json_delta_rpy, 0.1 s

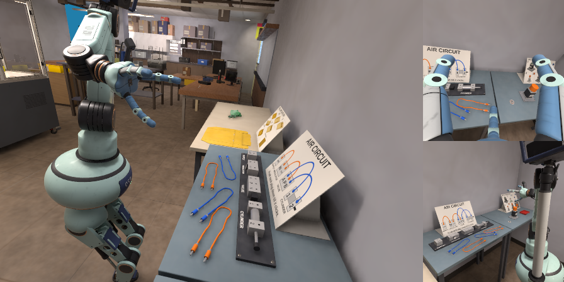R 280 -277 462, 91 -37 -18, -41 -86 -31, 142, tips 0 -82 147, 71 41 147, -71 41 147. Base. Camera 386 -797 572, 7 91 -41, 99 -3 10

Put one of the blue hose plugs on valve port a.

{"base": {"forward": 9.9, "left": 11.1, "turn_left": 0.0}}
